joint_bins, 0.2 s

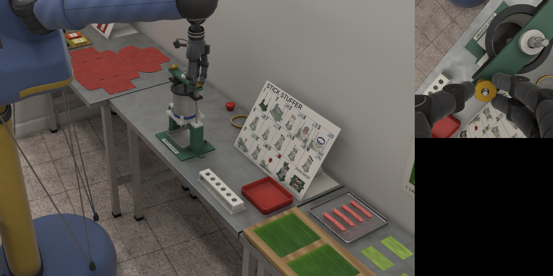R joints 114 53 -119 129 -74 5 118, 586 -297 324, 0 0 -100, 70 71 0, 20, tips 0 -23 177, 15 20 178, -15 21 178. Torso joints 813. Base. Camera -200 -2009 1330, 36 75 -56, 90 -43 1

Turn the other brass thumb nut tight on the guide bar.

124 130 133 128 125 128 202 10 128 128 128 128 128 128 128 128 127 128 128 128 128
